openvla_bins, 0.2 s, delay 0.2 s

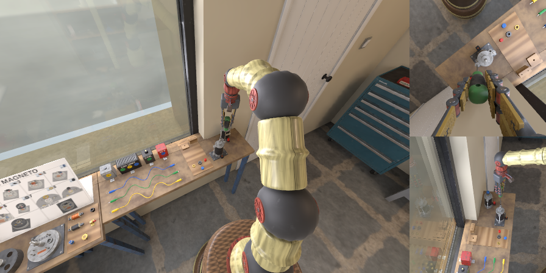R 127 -81 924, 0 65 76, -99 -9 7, 31. Camera 952, 0 -65 -76

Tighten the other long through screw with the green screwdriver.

129 128 127 128 70 59 35
